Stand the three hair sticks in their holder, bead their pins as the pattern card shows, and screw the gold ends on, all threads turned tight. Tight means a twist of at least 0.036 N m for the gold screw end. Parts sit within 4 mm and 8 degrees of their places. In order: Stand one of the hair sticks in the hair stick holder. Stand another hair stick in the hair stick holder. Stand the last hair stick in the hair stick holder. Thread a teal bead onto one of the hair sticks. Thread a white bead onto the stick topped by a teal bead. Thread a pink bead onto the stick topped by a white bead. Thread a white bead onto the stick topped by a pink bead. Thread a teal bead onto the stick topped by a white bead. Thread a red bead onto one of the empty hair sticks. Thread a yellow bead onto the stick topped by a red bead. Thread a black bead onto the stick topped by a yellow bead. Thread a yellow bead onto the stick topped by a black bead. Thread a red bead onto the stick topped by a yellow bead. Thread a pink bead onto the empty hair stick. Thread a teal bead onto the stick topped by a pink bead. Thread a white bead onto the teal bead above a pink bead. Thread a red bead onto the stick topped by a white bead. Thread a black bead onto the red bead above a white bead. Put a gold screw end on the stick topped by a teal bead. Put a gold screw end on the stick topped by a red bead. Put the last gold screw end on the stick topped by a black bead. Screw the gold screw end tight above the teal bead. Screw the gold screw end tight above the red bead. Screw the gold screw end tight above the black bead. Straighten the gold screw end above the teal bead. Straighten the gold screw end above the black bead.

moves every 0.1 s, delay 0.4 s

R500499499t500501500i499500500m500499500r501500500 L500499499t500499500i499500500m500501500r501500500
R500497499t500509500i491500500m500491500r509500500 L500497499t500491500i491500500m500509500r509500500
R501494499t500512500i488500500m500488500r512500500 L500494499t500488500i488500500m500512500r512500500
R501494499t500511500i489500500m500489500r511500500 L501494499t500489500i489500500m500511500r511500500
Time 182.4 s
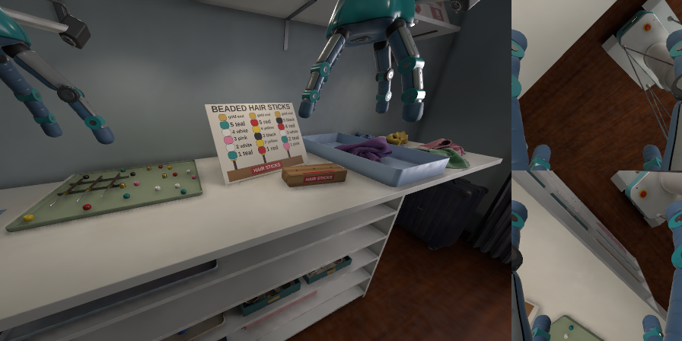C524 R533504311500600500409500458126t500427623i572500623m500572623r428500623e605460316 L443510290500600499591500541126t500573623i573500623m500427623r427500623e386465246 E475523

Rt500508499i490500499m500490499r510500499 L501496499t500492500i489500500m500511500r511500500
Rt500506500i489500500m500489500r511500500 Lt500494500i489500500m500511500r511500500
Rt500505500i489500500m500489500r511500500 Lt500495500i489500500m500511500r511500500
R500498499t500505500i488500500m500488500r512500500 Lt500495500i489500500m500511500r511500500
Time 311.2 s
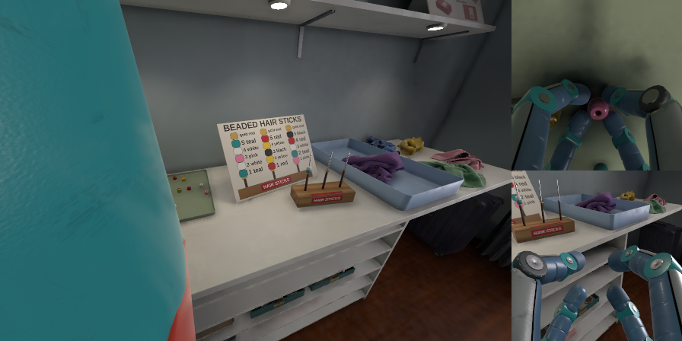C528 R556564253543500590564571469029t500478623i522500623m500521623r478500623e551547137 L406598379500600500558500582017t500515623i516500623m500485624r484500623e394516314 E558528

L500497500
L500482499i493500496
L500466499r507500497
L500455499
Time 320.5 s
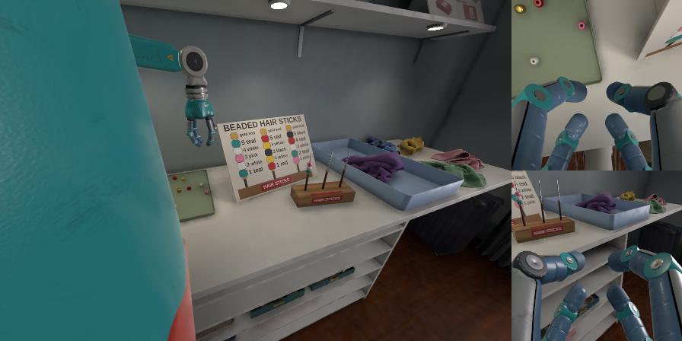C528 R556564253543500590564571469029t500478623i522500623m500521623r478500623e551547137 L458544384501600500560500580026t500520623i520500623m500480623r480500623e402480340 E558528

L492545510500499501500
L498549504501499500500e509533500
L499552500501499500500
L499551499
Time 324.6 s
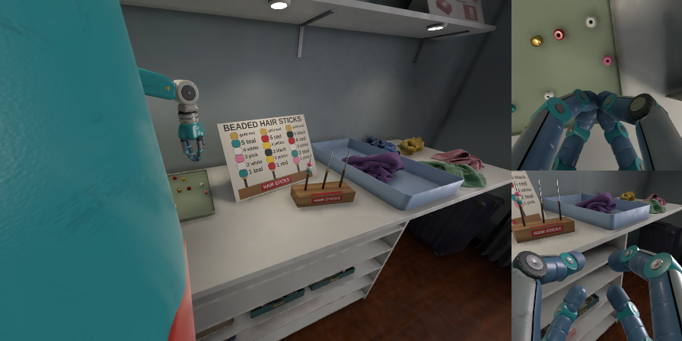C528 R556564253543500590564571469029t500478623i522500623m500521623r478500623e551547137 L448561388500600501559499581002t500508624i507500625m500492625r492500624e401487338 E558528

hold
hold
hold
L496505512500498500500t500496498i493500496m500507496r506500496
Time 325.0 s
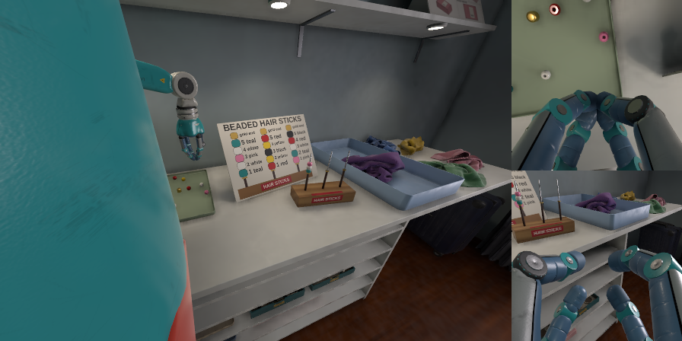C528 R556564253543500590564571469029t500478623i522500623m500521623r478500623e551547137 L450558383500600500559500581001t500507624i507500625m500493624r493500624e398484336 E558528

L492513523500497500500t500503499i501500498m500499498r498500498
L491525526500497500500t500510499i511500498m500490498r490500498
L491535525500496500500t500512499i513500499m500487499r487500499
L491539524501496500500
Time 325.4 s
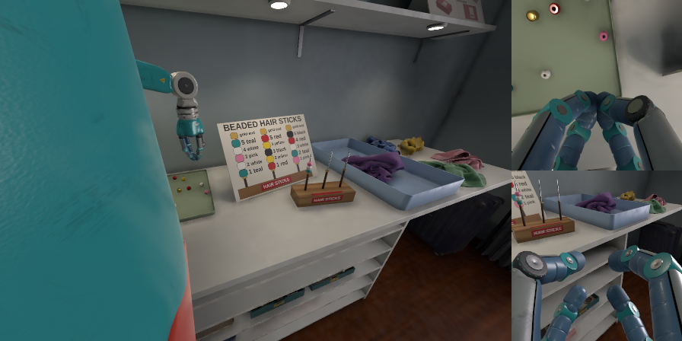C528 R556564253543500590564571469029t500478623i522500623m500521623r478500623e551547137 L450558383500600500559500581001t500507624i507500625m500493625r493500625e399484336 E558528

L491540523501496500500
L492536521500497500500m500497500r498500500
L494529518500498500500i501500500
L497517511501498500500
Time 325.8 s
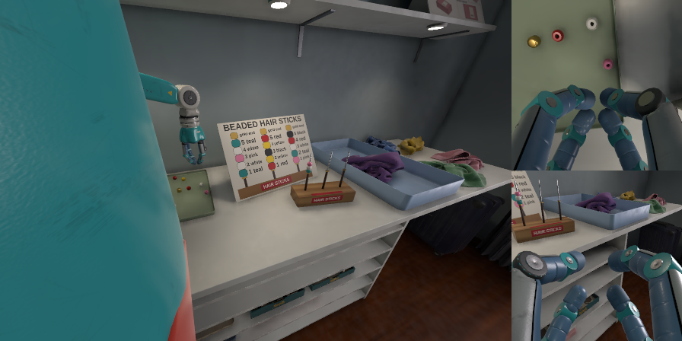C528 R556564253543500590564571469029t500478623i522500623m500521623r478500623e551547137 L447568393500600499555500584015t500515623i513500623m500487623r487500622e404491340 E558528

hold
hold
hold
L499509500
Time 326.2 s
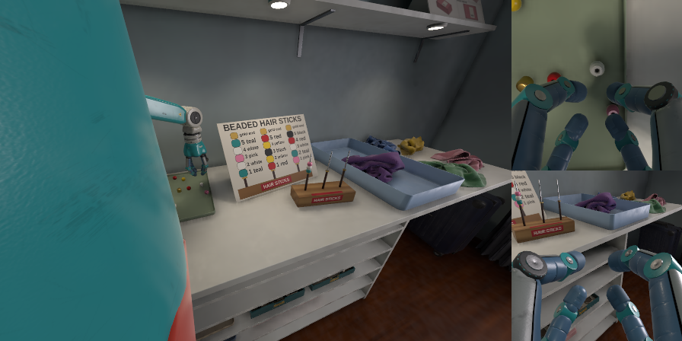C528 R556564253543500590564571469029t500478623i522500623m500521623r478500623e551547137 L444584402500600499551501586026t500520623i520500623m500480623r480500623e414503342 E558528

L499519500500501501500
L499522500
L499517501
L500515500
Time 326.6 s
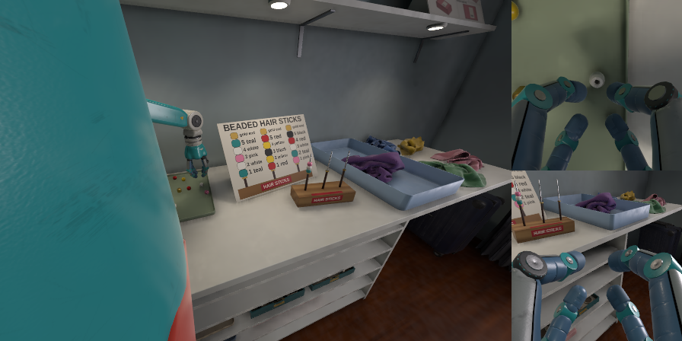C528 R556564253543500590564571469029t500478623i522500623m500521623r478500623e551547137 L444585403500600500550500587027t500520623i520500623m500480623r480500623e415504342 E558528

L500513500
L500509499
hold
hold
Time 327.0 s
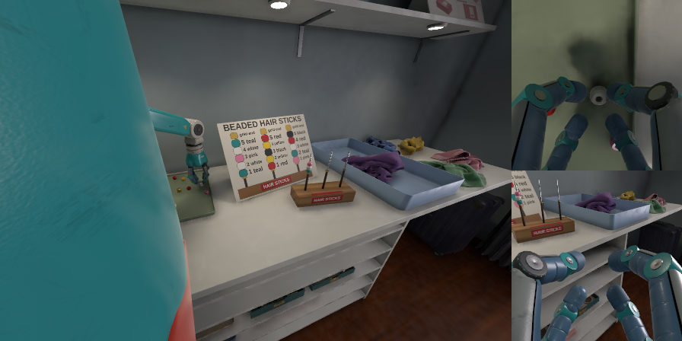C528 R556564253543500590564571469029t500478623i522500623m500521623r478500623e551547137 L443594403499600500551501586027t500520623i520500623m500480623r480500623e419509342 E558528

hold
Lt500496500i494500500m500505500r504500500
hold
Lt500496500r504500500
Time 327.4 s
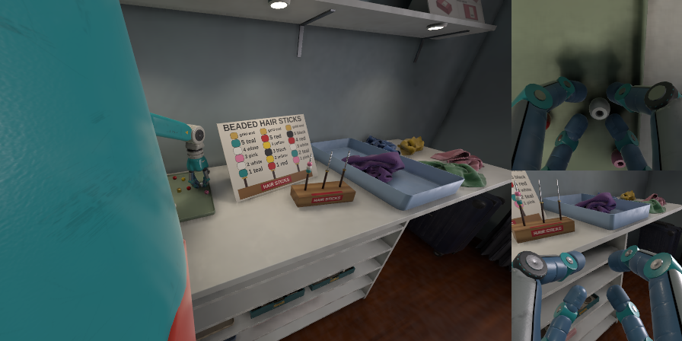C528 R556564253543500590564571469029t500478623i522500623m500521623r478500623e551547137 L443598403499600500551500586027t500520623i520500623m500480623r480500623e422512342 E558528

Lt500496500i494500499m500505500r505500500
Lt500496500i494500499m500505500
Lt500496500i495500500m500505500r505500500
Lt500501500i500500499m500505500r500500499
Lt500497498i495500497m500505497r505500497
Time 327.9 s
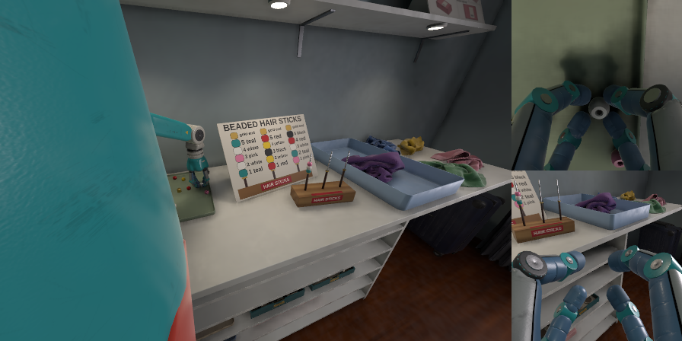C528 R556564253543500590564571469029t500478623i522500623m500521623r478500623e551547137 L443598403499600500551500586019t500516623i515500624m500484623r484500623e422512342 E558528

Lt500495497i492500495m500507495r508500496
Li492500497m500506496r507500497
L500490500i493500497
L500474500e486488499
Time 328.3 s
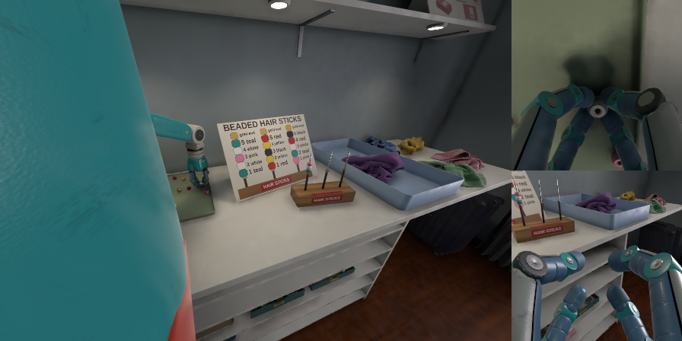C528 R556564253543500590564571469029t500478623i522500623m500521623r478500623e551547137 L443598403499600500551500586013t500514624i512500624m500487624r486500624e421512342 E558528

L499459500e479479499
L500450499e479473501
L500446500
L500445500500501500500
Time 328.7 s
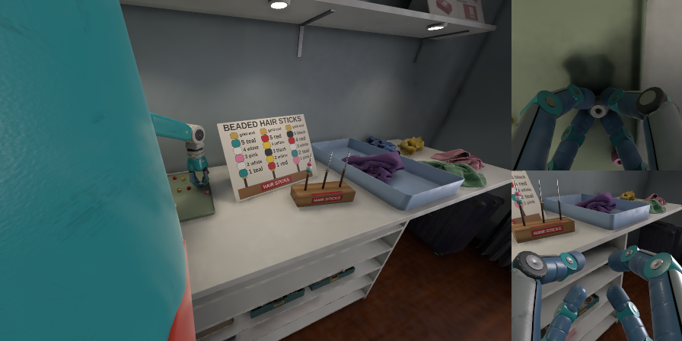C528 R556564253543500590564571469029t500478623i522500623m500521623r478500623e551547137 L443597403499600500551500586012t500513623i512500623m500488623r487500623e421511342 E558528

L500445499
L500445499
L503446496499501499500
L508447492e491471497
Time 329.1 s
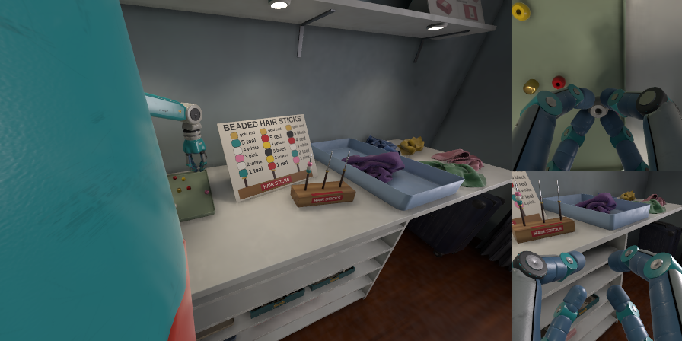C528 R556564253543500590564571469029t500478623i522500623m500521623r478500623e551547137 L443577403499600500551500586012t500513623i512500623m500488623r487500623e412500342 E558528

L515452486500501500500
L523459479500502500500
L529466473499502500500
L534472469499502500500
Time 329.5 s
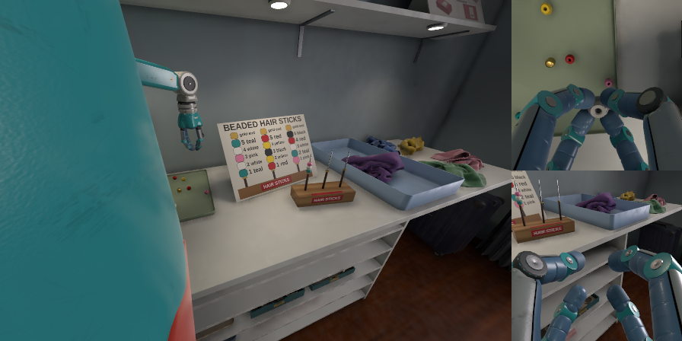C528 R556564253543500590564571469029t500478623i522500623m500521623r478500623e551547137 L444554403500600501552500585012t500513623i512500623m500488623r487500623e406484343 E558528

L538479470500502500500
L543484474500502500500
L542490481499502500500
L537496489499502500500
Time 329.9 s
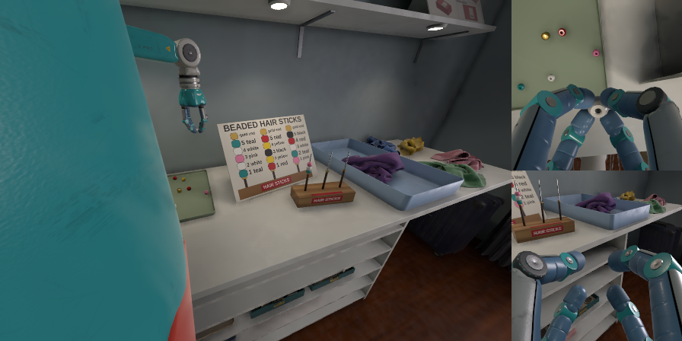C528 R556564253543500590564571469029t500478623i522500623m500521623r478500623e551547137 L453536394500600501554500584012t500513623i512500623m500488623r487500623e404475342 E558528

L531500494
L528501496500501499500e518506511
L531503497e518528513
L535506498500502499500
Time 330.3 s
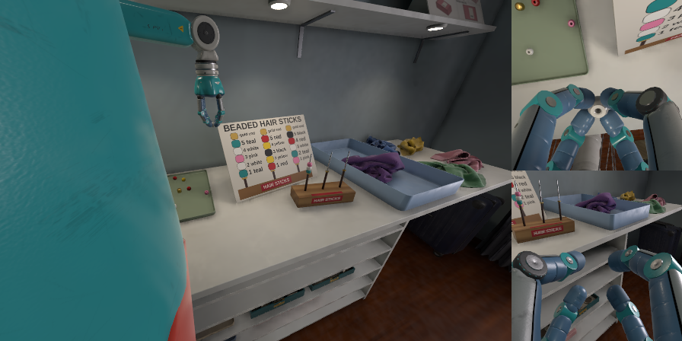C528 R556564253543500590564571469029t500478623i522500623m500521623r478500623e551547137 L470530383499600500557500583012t500513623i512500623m500488623r487500623e410468345 E558528

L540506499i493501496r506501497
L545507498500502500500i493501496r506501497
L550508497500502500500i493501497m500505498r506501497
L553508496500502500500i493501497r506501497
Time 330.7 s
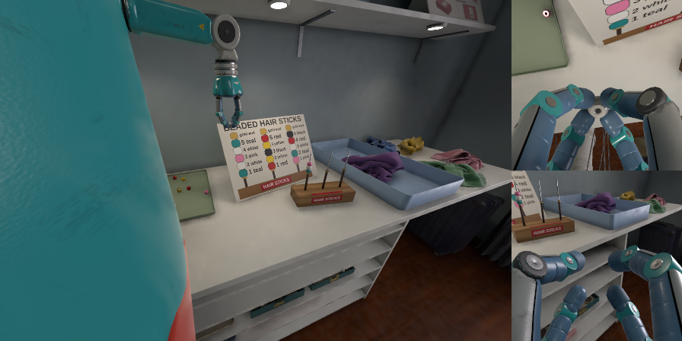C528 R556564253543500590564571469029t500478623i522500623m500521623r478500623e551547137 L484530381500600500558500582012t500513623i512500623m500488623r487500623e419469351 E558528

L553508497501503499500i493501497r506501498
L552508497501503499500i493501497r506501498
L552508497500502500500i493501497r506501498
L552508497500502500500i493501497r507501497
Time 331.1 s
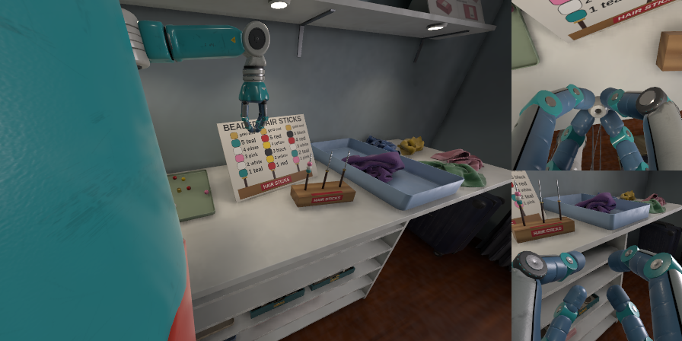C528 R556564253543500590564571469029t500478623i522500623m500521623r478500623e551547137 L503534380500600500561501580012t500513623i511500623m500488623r486500623e435484356 E558528

L551508497i493501497r507501497
L547507497501502499500i493501497r507501497
L538505497501502499500i493501496r507501497
L520502498i493501496r507501497
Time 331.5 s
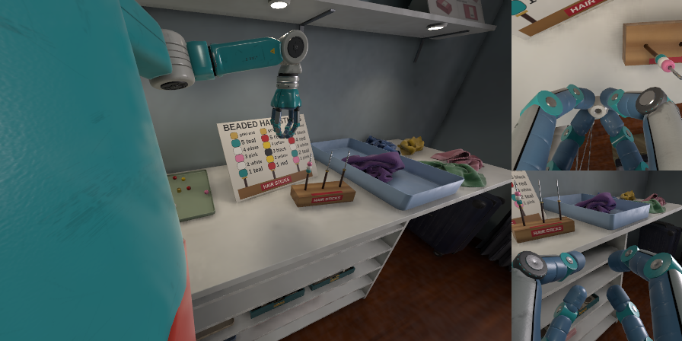C528 R556564253543500590564571469029t500478623i522500623m500521623r478500623e551547137 L526538379500600500564500577012t500513623i511500623m500488623r486500623e458492358 E558528

Li493501496r507502497
Li493502497r507502497
Li493502497r507502497
L499502501i493502497r507502497
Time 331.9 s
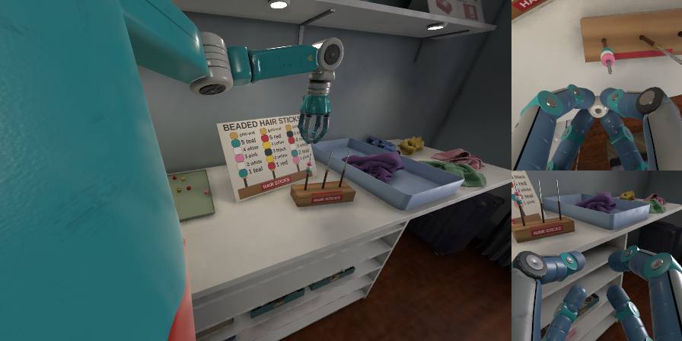C528 R556564253543500590564571469029t500478623i522500623m500521623r478500623e550547137 L546542377500600500566500575012t500513623i511500623m500488623r487500623e478494354 E558528

L499511507i493502497r507502497
L498517510i493502497r507502497
L499515506i493502497r507502497
L499510502i493502497r507502497
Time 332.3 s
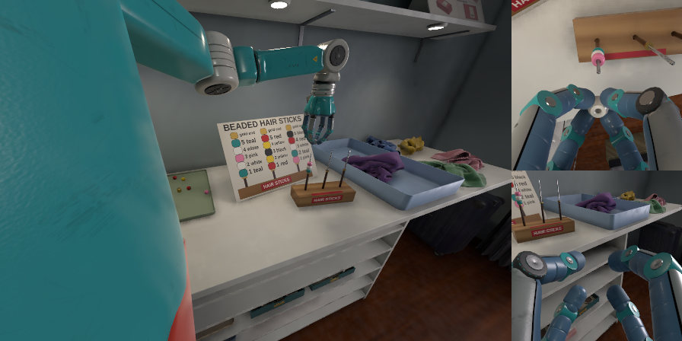C528 R556564253543500590564571469029t500478623i522500623m500521623r478500623e551547137 L548542377500600501566500575012t500513623i512500623m500488623r487500623e479494354 E558528

L499507500i493502497r507502497
L499506499i493502497r507502497
L500506499i493502496r507502497
L500505500i493502496r507502497
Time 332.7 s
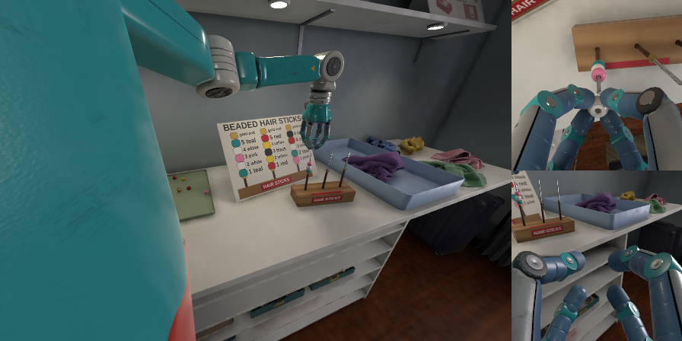C528 R556564253543500590564571469029t500478623i522500623m500521623r478500623e550547137 L547548380500600500566500575012t500513623i512500623m500488623r487500623e480495353 E558528

Li493502497r507502497
Li493502497r507502497
Li493502497r507502497
Li493502497r507502497
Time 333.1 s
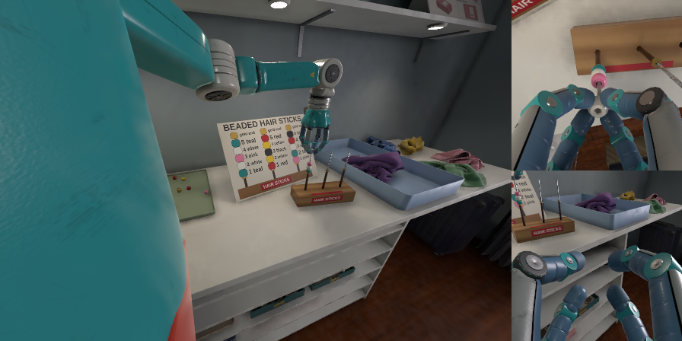C528 R556564253543500590564571469029t500478623i522500623m500521623r478500623e550547137 L547551380500600501566500575012t500513623i512500623m500488623r487500623e480497353 E558528

L500501499i493502497r507502497
L499509500i493502497r507502497
L499516500i493502497r507502497
L499515500i493502496r507502497
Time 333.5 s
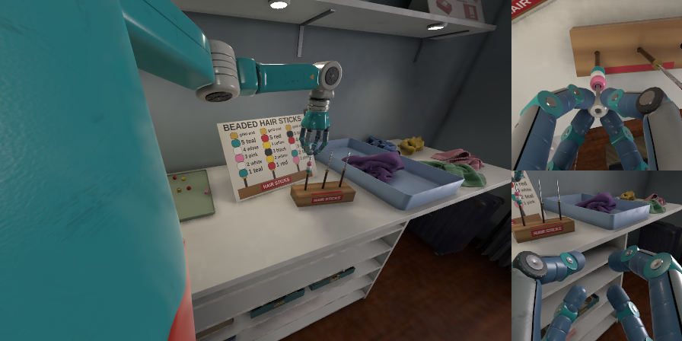C528 R556564253543500590564571469029t500478623i522500623m500521623r478500623e550547137 L547552380500600501566500575012t500513623i512500623m500488623r487500623e480497352 E558528

L499510500i493502496r507502497
Li493502496r507502497
L500500500i493502497r507502497
Li493502497r507502497
